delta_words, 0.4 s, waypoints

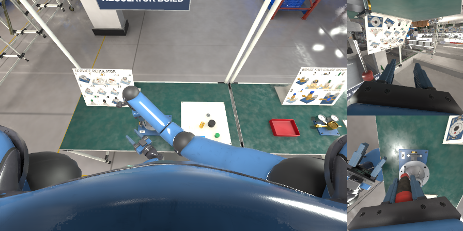R -189 708 351, 0 100 0, -19 0 98, 30. L -251 767 259, -75 -3 66, -64 -22 -74, 49. Base. Camera 943, 0 89 45, 100 0 0

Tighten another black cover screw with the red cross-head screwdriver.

R down 2 near 2 cw 39 close 29 L away 1
